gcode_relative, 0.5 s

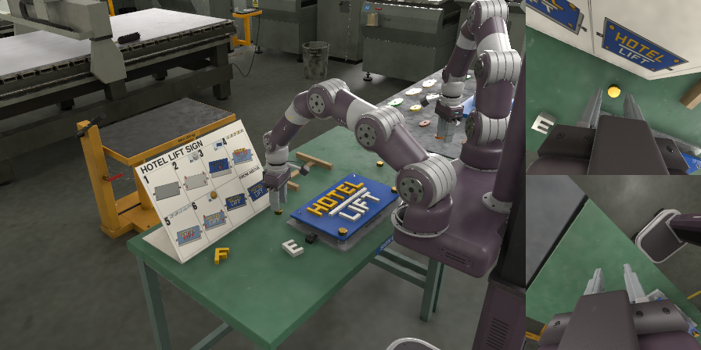R 271 -427 150, 0 0 -100, -81 59 0, 38. L 551 142 40, -1 1 -100, 25 -97 -1, 41. Base. Camera -311 1088 871, 61 -62 -49, -73 -68 -4

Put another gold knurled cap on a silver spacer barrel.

T2 G91 G1 X1.9 Y0.2 Z-21.4
